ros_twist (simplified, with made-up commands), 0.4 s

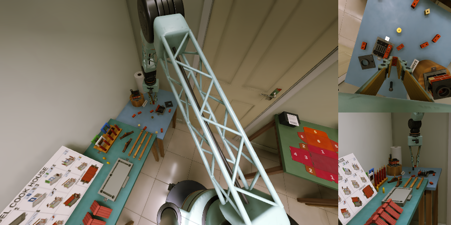R 665 623 99, 1 1 -100, -29 96 1, 16. Camera 46 234 944, 53 20 -82, 35 -94 0

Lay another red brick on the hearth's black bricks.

twist: {linear: {x: 0.020, y: -0.078, z: 0.011}, angular: {x: -0.01, y: 0.00, z: 1.45}}
gripper: {position: 0.009}
